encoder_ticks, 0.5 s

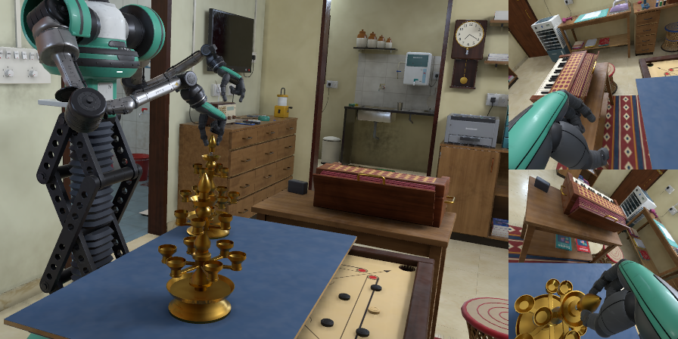R joints 33 17 -60 110 28 -73 18, 370 96 341, 1 1 -100, 64 77 1, 12, tips 15 28 124, 15 66 125, 7 45 63, -10 43 56, -22 42 51. L joints -33 28 62 132 67 -83 17, 279 462 461, 16 -33 -93, -91 -42 0, 28, tips 15 -17 124, 15 -76 126, 7 -43 74, -10 -40 66, -22 -39 60. Torso joints 435. Base. Camera 1073 -1378 581, -34 92 -20, 93 36 6
2423,2247,1367,3303,2364,1216,2253,12,15,28,124,15,66,125,7,45,63,-10,43,56,-22,42,51,1667,2371,2752,3549,2808,1101,2242,28,15,-17,124,15,-76,126,7,-43,74,-10,-40,66,-22,-39,60,435,0,0,2048

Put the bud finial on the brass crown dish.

2416,2246,1362,3292,2356,1231,2250,0,17,44,119,17,50,121,7,45,63,-11,42,56,-21,41,51,1667,2371,2752,3549,2808,1101,2243,29,15,-17,124,15,-76,125,7,-44,73,-10,-40,66,-21,-39,59,435,0,0,2048
